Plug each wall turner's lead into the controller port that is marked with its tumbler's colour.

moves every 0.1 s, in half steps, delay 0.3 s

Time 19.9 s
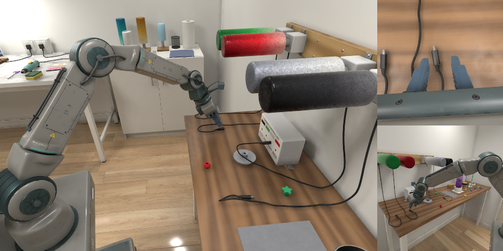C534 R530633449550586506512500401033e435544400

hold
hold
hold
R502498500
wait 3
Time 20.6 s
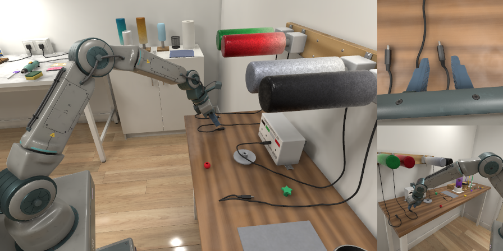C534 R530633450550586506512500401033e435544400

R508514498500492500497
R516528497500486500500
R522536499500488500497
R518532503500490500496
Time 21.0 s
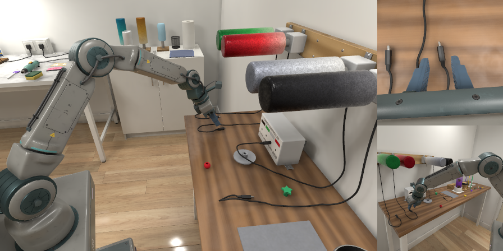C534 R530634450550586507514500401030e436545399

R514528503
R512520501
R506510502
hold
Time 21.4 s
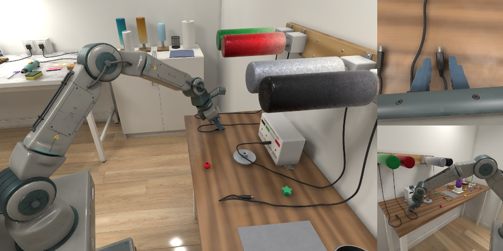C534 R534641450549587510521500402026e441548399

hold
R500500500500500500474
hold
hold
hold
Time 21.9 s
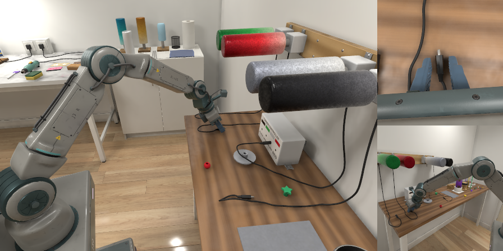C534 R535642450549587511521500402026e442549400

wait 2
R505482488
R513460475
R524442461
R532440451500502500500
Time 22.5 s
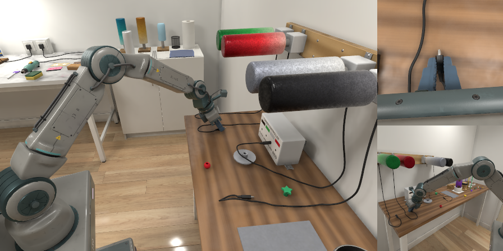C534 R535642450549587511521500402011e442548399

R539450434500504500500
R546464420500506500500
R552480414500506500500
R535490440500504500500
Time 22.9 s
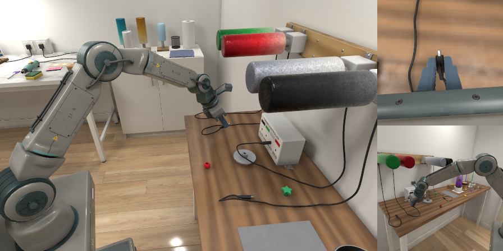C534 R540630441549586510520500402004e443543391

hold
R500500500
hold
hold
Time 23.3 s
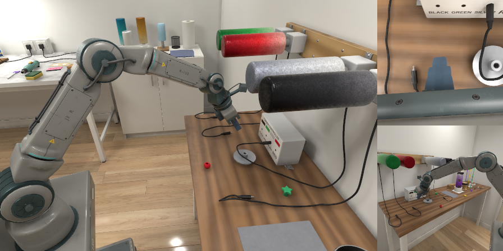C534 R548627426549587509517500401000e446541384

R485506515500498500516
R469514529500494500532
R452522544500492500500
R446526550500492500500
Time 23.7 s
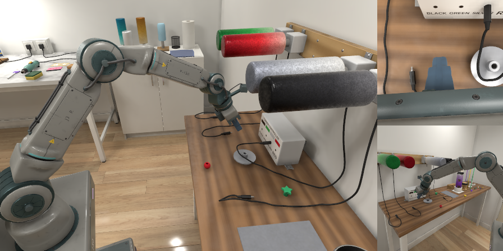C534 R548627427549586509517500401003e446541385

R452522546
R465516534500496500500
R483508517
R494504506500500500503
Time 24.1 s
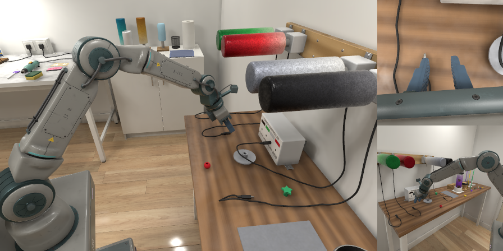C534 R539631437549586511522500403032e441541390

hold
hold
hold
hold
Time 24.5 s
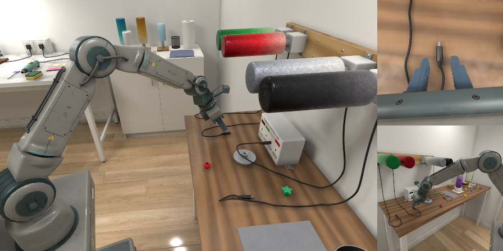C534 R535633440549586512523500403035e440541391

hold
R506516502500502502494
R514530505500506500492
R518536505500506500500
R516530505
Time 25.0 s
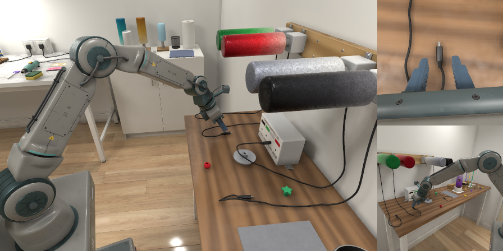C534 R536634440549587511523500403029e440542392

R512524503500502500500
R510518504
R506510502
hold
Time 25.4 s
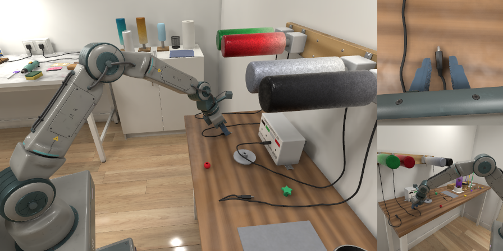C534 R539641441549587510520500402027e444547395

hold
R500500500500500500473
hold
hold
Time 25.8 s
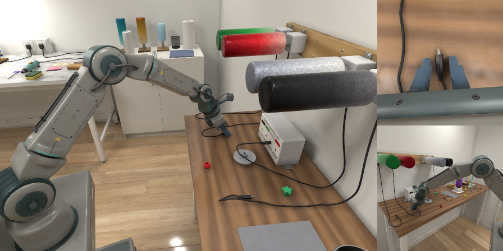C534 R540642441549587510519500402027e444548396

hold
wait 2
R506480490
R513458479
R522440461
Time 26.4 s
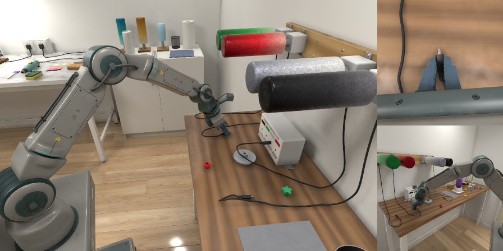C534 R540642441549587510519500402011e444548396

R530438449500502500500
R541448430500504500500
R548464420500506500500
R554478412500508500500
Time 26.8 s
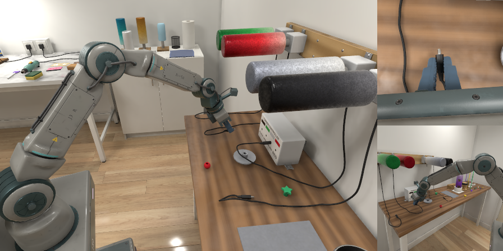C534 R544631434549587509519500402011e445543389

R556484407500510500500
R558486405500508500500
R556490409500508500500
R551504422500508500500
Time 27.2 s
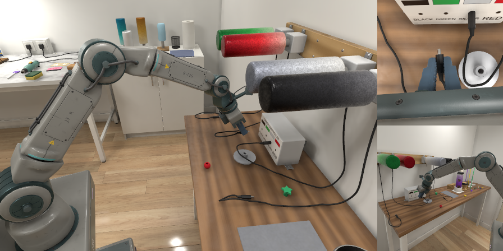C534 R554626416550587507514500401011e449541380

R545520440500506500500
R532532465
R517534487
R506524500
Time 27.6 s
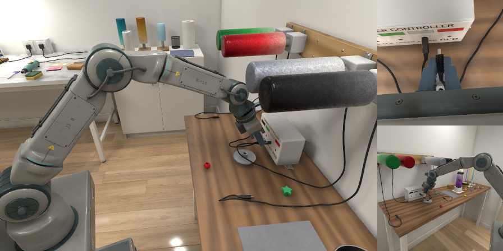C534 R565626399549587504508500400011e456544373

hold
hold
hold
hold
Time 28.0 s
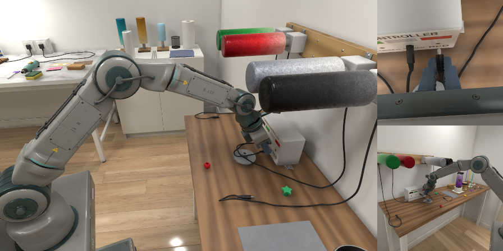C534 R567631397550587504508500400011e459547373

hold
R498500500
hold
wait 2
R508498502500502500500
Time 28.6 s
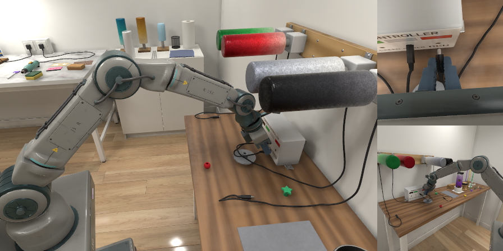C534 R567631397550587504508500400011e459546373

R516498503
R518500503
R516500501
R514500501
R518500503
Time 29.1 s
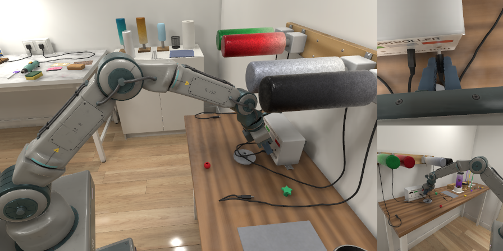C534 R570631398550587504507500400011e460548373

R520502503
R522502503
hold
R518502503
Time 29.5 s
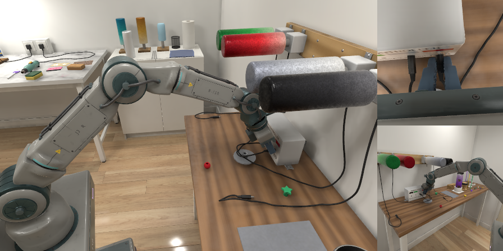C534 R572631398549587503507500400011e462551373

hold
hold
R512502501
R508500502
R502500502
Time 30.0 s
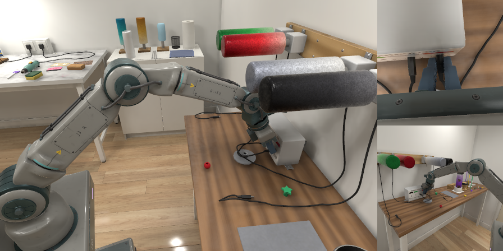C534 R572631398548588503507500400011e463551373

R498500500
R498500500
R498500500
hold
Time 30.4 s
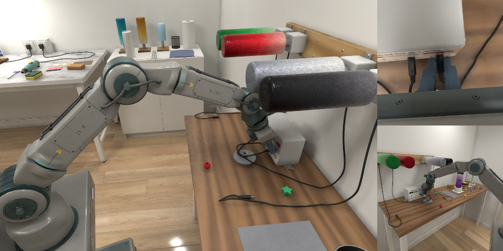C534 R572631398549587504507500400011e462550373

hold
R498500500500500500515
hold
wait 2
R490494498
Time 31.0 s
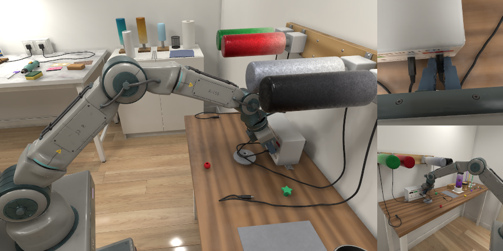C534 R571631398550587504507500400026e462550373

R470486497
R450476494
R436472491
R433476475500502500500
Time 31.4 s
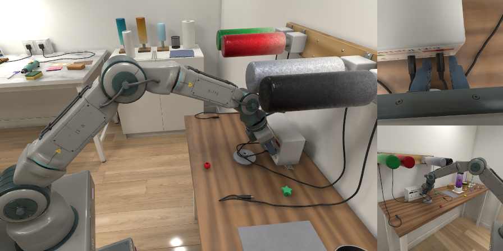C534 R570631398550587504507500400026e459547373

R434488455500506500500
R441502433500510502500
R448514416500512502500
R454520408500512500500
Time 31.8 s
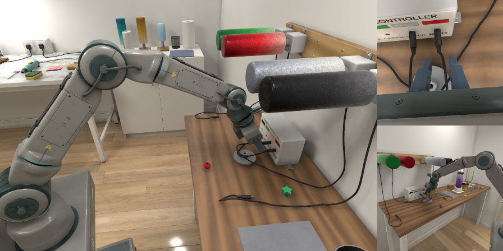C534 R557625395550586503507500400026e448536371

R458522410500512500500
R460520414500512500500
R462520420500512502500
R467518429498510502500
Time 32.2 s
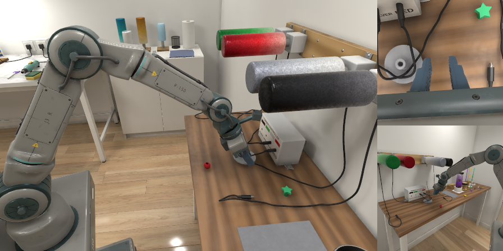C534 R545628377550586500498500400026e441530364

R474514445498508500500
R482510465500506500500
hold
R500500496
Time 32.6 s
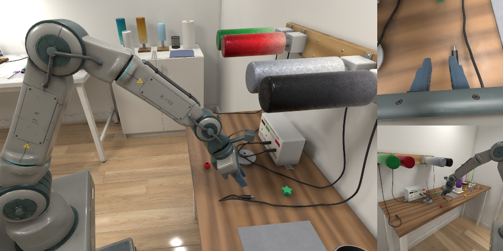C534 R538632362550587495491500400026e438527360

hold
hold
hold
R508516500500498500497
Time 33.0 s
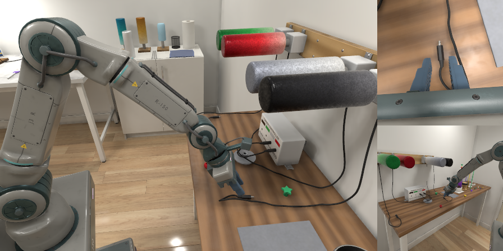C534 R536633359550587495489500401026e437527359

R516530499500496500500
R520536497500496500500
R518530497
R514524499
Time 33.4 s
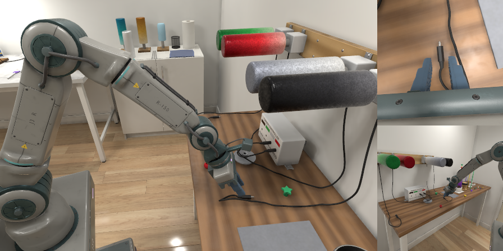C534 R538636358550587495490500400023e440528359

R512518499
hold
hold
hold
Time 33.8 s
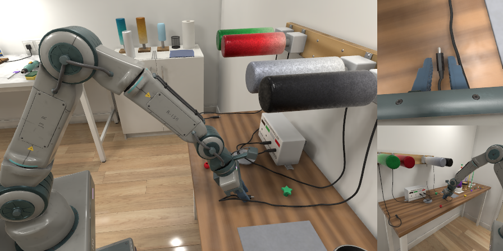C534 R541641358550587496491500400023e445531359

R500500500500500500477
hold
hold
hold
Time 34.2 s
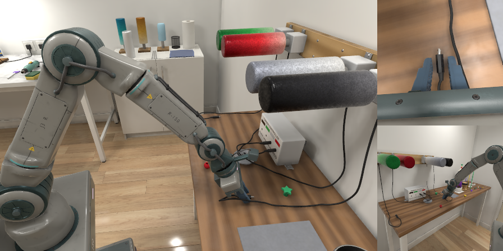C534 R541642358550587496491500400011e446531359

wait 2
R491482488
R485460473
R476438455
R472426445
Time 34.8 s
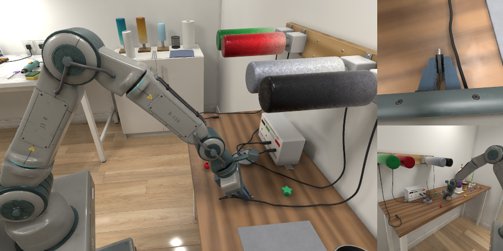C534 R541641357550587496491500400011e445531358

R467418441
R465412443
R464410452500498502500
R460408466
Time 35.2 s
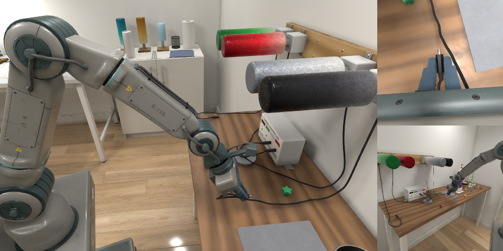C534 R535626347550586496491501400011e433523350

R458410496498496500500
R457416528498494500500
R463434564500492502500
R470456589500492502500
